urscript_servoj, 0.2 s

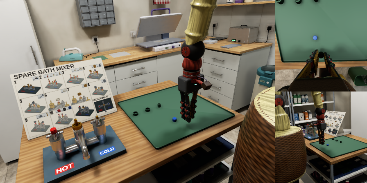R joints -6 10 50 107 -1 12 12, 414 36 64, 0 -1 -100, -9 -100 1, 20. Torso joints 371. Base. Camera -19 533 486, 78 -46 -42, -54 -84 -7
servoj([-0.0964, 0.1715, 0.8791, 1.8759, -0.0254, 0.2117, 0.2072])
rq_move(217)
set_torso([0.371])
set_base([0.000, 0.000, 0.0000])

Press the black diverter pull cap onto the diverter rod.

servoj([-0.2171, 0.1704, 0.8327, 1.8498, 0.0040, 0.2886, 0.2987])
rq_move(238)
set_base([0.000, 0.000, 0.0002])
